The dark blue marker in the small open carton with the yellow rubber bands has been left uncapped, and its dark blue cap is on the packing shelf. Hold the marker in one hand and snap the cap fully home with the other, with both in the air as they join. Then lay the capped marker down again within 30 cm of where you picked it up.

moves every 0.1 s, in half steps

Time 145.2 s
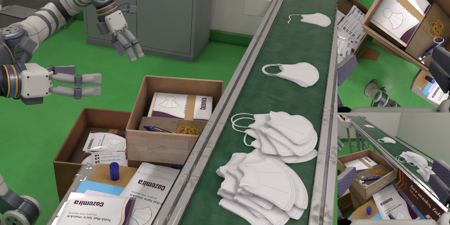C532 R459610459583520553556483419120e373605373 L473645560540591489543471415120e412626611

R500500500500500500486 L500500500500500500485
R499502504497502505500 L502490489502504500500
R498504511494502511473e514488509 L507472474504512497470
R500516518489504518500e530486517 L516460454506522497500
R499536527487504525474e541484523 L523456439509530496472
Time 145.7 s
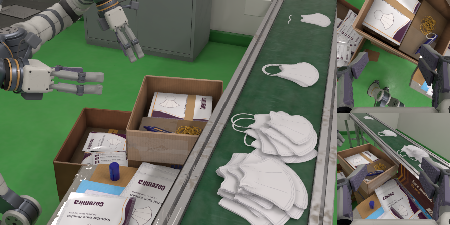C532 R459612462581530550556484418090e376602375 L475639553540591488533473410087e420626608

R498558529483504530500e544482528 L525464430511534496500e581482458
R498576529481502530483 L526478426511534494481e561476459
R498588529483500530500 L525496428511534494500
R499596527483498530483 L525512432511536494481
R501598524485496527500 L526528436509536492500
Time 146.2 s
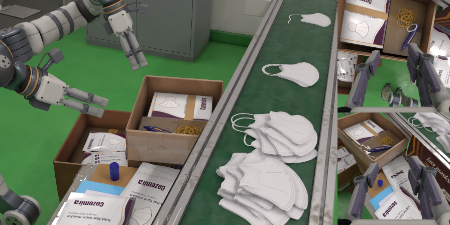C532 R458634469570558542559487420051e388599382 L482637535540590485502483402045e437621598

R500600522485494527500 L525542438509536492500
R502600522487494527500 L523554442509536494500
R504600520487494527500 L525562448509536494500
R506600519487492527500 L526568454509536494500
R506600521487490527500 L525574459509536494500
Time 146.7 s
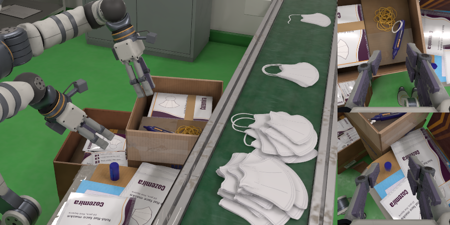C532 R460660475550578538567493426052e402603391 L488652521539590481470492405045e443623592

R508590519487490525500 L522574467509534494500
R507578517488490523500 L520568476507530495500
R507560513492492520500 L515556485505524495500
R506542509495494515500 L511542492505518495500
R505522505498496509500 L506526497
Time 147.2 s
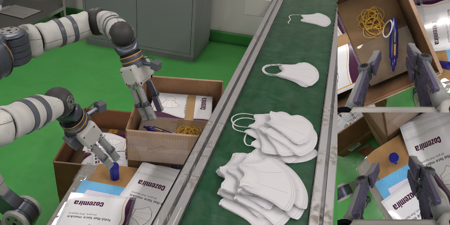C532 R461677478532588534573500431052e412610400 L493666516538590478450500414045e446628590

R503508504498498502500 L502510500500504498500
hold
hold
hold
R505512503 L506510497503500504500
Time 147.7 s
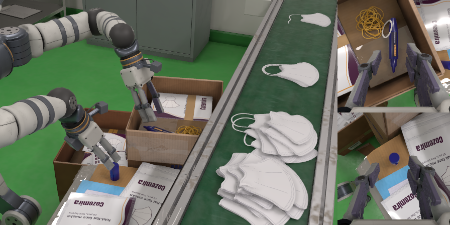C532 R462677479532588534573500432052e412611401 L493667516538590477449500414045e445628590

R510528508 L513522491503500507500
R515544515 L520538488506500509500e523516471
R518552519 L522546490506500511500
R517548515 L517544491506500511500
R512536512 L509534494505498507500
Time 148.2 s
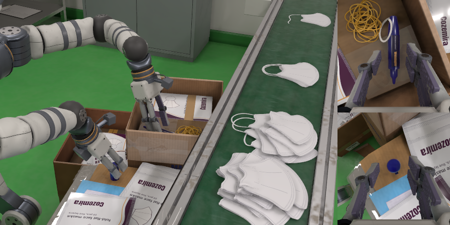C532 R465688482532589534573500432052e417617405 L497676513529594482449499414045e450631584

R508522509 L504522497503498504500
R505514505 L502514500502500502500
R503508504 L502508500
hold
hold
R500498500500500500460 L498500500500500500460
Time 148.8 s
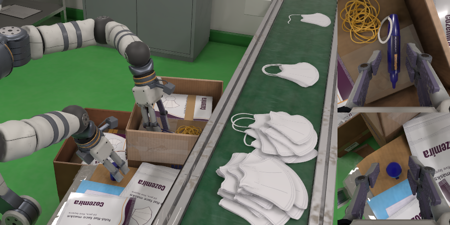C532 R466691483532588534573500432052e418619407 L498679513528595484449500414045e451632582

R500498500500500500460 L500500500500500500460
R500500500500500500460 L500500500500500500460
hold
R500500500500500500460
R500500500500500500475 L500500500500500500460
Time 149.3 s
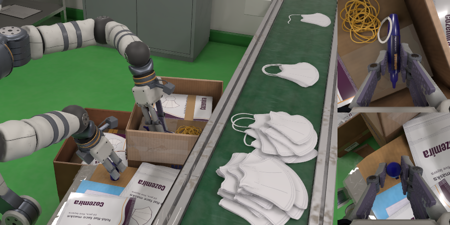C532 R466691483532588534573500432025e418619407 L498679513528595484449500414022e451632582

hold
hold
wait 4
R498478500504502497500 L500480500
R498454500507504495500 L500458500
R494440501514508489500e479486465 L498436498498496500500
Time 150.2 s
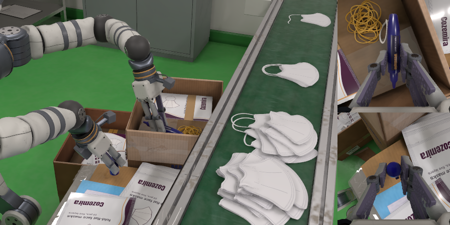C532 R466687484534587536572500431025e417617405 L498675513528595484449500414022e451631582

R492440502523512483500e473492456 L495430497496492503500
R490444502528514478500e470500451 L495438495494484503500
R488448502528514478500e473516454 L495452495493476503500
R488454502528516478500e477530458 L495462495488472502500
R488460502528516478500e478544461 L495470495489472504500e498494500
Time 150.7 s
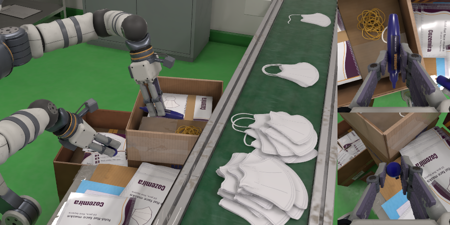C532 R463671484556567549562505422025e410619394 L496660512529594482466492406022e452626581

R489460504528514478500 L493472495489472504500e500494500
R491462504528514478500 L493476495489472504500
R491464504528516478500 L493480495489472504500
R491464504530516476500 L495478495489472504500
R491468504530516476500 L493484493491472504500
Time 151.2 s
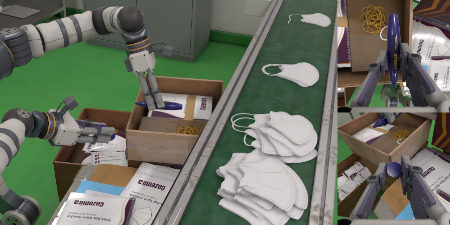C532 R460661485574541554553515417025e406634388 L494654511530593480492481402022e452624581

R493470503528516476500 L493486493491472504500
R493470503528516478500 L493486493489472504500
R494472503528516478500 L493486493489474504500
R495474505530516476500 L491488494489472504500
R497476507530516476500 L491488494489472504500
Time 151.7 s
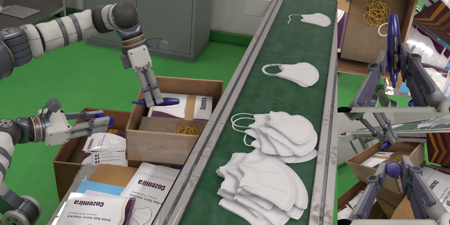C532 R459654486585515551546525415025e403652390 L492651509532592479515473405022e452622580

R499478506528516476500 L490490492489472504500
R501480506528516478500 L488492492489474504500
R503482507528516478500 L486494491488472502500
R506486511528516478500 L486494491489472504500
R511490512524514479500 L488496490491476504500
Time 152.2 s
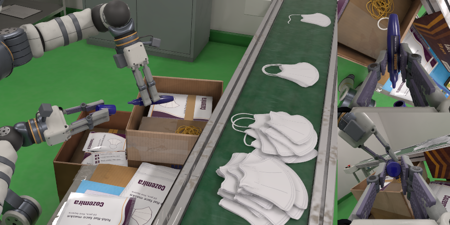C532 R460648488591483537540539417025e401670399 L489649506535591478541464416022e452621580

R514494511523512481500 L488498490493480503500
R514498509518510486500 L488500490494484503500e505504495
R510502508513508491500 L491500494494488503500e504506497
L495502497
R502502502 L498502498
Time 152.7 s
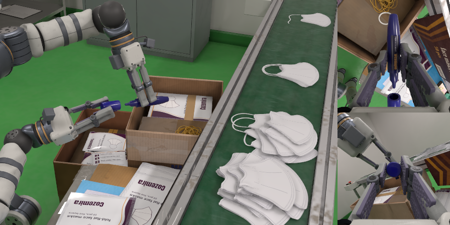C532 R462648490592471528539545420025e399677408 L487649505535591477550461423022e453622579

hold
hold
hold
R507502505500502498500
R514506509
R521506514502502498500
